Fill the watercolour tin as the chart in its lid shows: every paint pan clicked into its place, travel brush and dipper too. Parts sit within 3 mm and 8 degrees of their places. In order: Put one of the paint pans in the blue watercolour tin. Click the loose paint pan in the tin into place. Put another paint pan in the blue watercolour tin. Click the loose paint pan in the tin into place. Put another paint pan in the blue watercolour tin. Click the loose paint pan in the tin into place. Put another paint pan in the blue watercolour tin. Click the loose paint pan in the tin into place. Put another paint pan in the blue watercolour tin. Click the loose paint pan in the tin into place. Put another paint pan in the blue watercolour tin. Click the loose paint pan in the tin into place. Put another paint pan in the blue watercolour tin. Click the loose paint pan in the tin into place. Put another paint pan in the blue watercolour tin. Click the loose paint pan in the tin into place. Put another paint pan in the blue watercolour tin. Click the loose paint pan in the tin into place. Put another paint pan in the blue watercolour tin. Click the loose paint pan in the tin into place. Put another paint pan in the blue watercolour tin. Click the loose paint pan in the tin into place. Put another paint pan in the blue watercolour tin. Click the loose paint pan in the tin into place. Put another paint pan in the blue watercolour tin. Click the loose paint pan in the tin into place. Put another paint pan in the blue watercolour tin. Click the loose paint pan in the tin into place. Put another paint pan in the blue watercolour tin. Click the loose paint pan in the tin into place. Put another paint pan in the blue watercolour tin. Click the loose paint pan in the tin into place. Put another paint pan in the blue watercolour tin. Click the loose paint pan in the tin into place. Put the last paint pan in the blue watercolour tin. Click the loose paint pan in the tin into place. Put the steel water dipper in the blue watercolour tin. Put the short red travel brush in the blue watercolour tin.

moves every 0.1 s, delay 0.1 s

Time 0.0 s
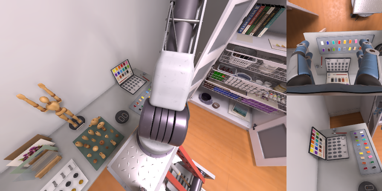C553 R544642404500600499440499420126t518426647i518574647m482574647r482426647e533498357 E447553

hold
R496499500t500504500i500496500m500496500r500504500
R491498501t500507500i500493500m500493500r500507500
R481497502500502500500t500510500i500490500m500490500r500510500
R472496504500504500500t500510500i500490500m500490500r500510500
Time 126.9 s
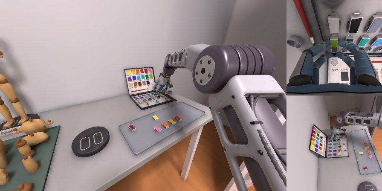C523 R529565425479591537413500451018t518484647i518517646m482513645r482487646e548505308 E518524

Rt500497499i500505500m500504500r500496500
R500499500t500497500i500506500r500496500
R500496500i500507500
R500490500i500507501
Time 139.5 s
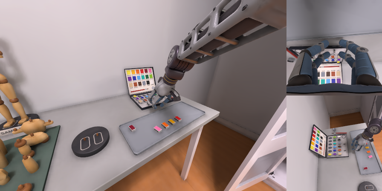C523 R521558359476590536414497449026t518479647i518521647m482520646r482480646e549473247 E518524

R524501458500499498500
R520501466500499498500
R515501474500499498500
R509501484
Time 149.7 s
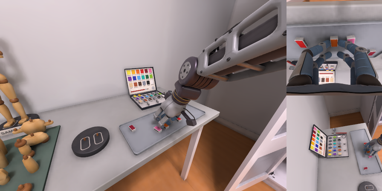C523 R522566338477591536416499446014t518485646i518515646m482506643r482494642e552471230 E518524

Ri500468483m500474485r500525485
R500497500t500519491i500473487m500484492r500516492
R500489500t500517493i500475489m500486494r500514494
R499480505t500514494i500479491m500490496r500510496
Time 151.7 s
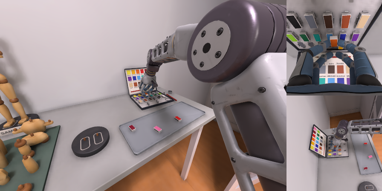C523 R501558413479591536413500451015t518484647i518515647m482510645r482490645e536498298 E518524

R492501528t500504498i500494498m500501500r500499500
R496500517500501501500t500503499i500495498
R498500507
Rt500504499i500494498
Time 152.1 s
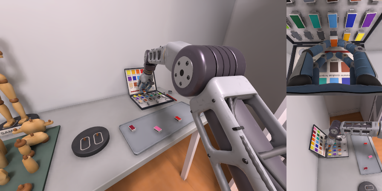C523 R499559421480591537412499452016t519484647i518515647m482511645r482489645e534506307 E518524

R500500500501500500500
hold
hold
R500507501
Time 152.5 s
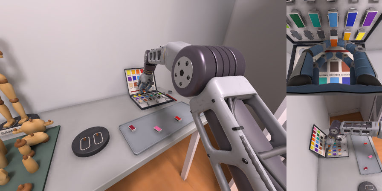C523 R499559421480590537412500452016t519484647i518515647m482511645r482489645e534506306 E518524

R499513501500499500500
R499515500
R500511500t500503499i500496499
R500507500t500501500i500499500
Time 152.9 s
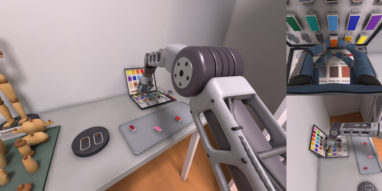C523 R498564422479590537413500451016t519484647i518516647m482511645r482489645e534506306 E518524

R500505500t500499500i500501500
Rm500501500r500499500
R500501500t500499500i500501500m500502500r500498500
R500499500t500499500i500502500
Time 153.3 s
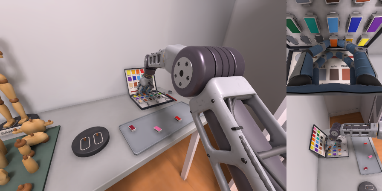C523 R498564422479591537413500451018t519482647i518516647m482512645r482488645e534506306 E518524

R500496500t500497499i500505500m500504500r500496500
R500491500t500496499i500506500m500504500r500496500
R502487501t500498500m500504501r500496501
R511490505498501504500i500502500m500504501r500496501
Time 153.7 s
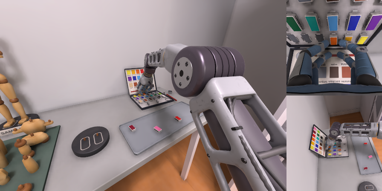C523 R499561422479590537413500451027t519479647i518521647m482516645r482483645e534506306 E518524

R520496510496501508500m500504501r500496501
R517506509496501507500i500499500m500503501r500497501
R506511504
R498518500
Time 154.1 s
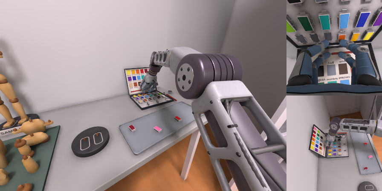C523 R503562424472590533412491453025t519479647i518520646m482519646r482480646e537510311 E518524

R499521500m500501500
R499522501
Ri500503503
Ri500504505
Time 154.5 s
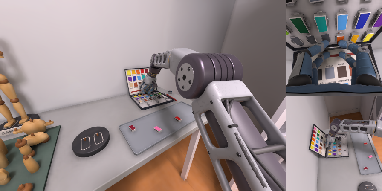C523 R503564424471590533412490453022t519479647i518517642m482520646r482480646e538510311 E518524

Ri500505506
Ri500506507
Ri500507508
Ri500509508
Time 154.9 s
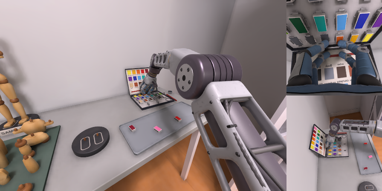C523 R503563424471590533412489453021t519479647i518516643m482520646r482480646e538510311 E518524

R501510502i500510508
R501498501i500512508
R502488497i500512507
R503479491i500512505
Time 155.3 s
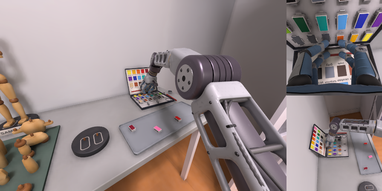C523 R504561424472591532412490453029t519479647i518524650m482520646r482480646e538510311 E518524

R510479477502500499500i500501499
R518489462i500495496
R523497451501500498500i500493495
R524501449i500496497
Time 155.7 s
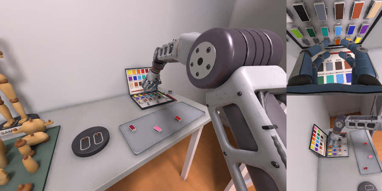C523 R510556411473590534412492453027t519479647i518522648m482520646r482480646e542495296 E518524

R523502449500500498500
R524503449500501498500
R523502449
R523502450500500498500
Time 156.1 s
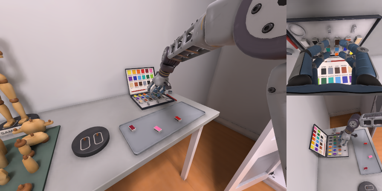C523 R520557390476590536412494453026t519479647i518521647m482520646r482480646e546482276 E518524

R523502450
R524502450500500498500
R524502449
R524502450500500498500
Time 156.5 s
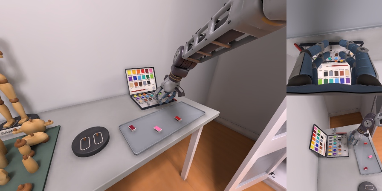C523 R531557367477590536412497453026t519479647i518521647m482520646r482480646e550475256 E518524

R522502453500500498500
R519501458
R515501466500501499500
R511501475500501498500
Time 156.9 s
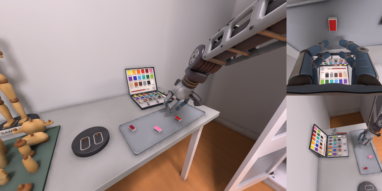C523 R538558351479590538411499454026t519479647i518521647m482520646r482480646e552472239 E518524

R507501486
R503501494
hold
hold
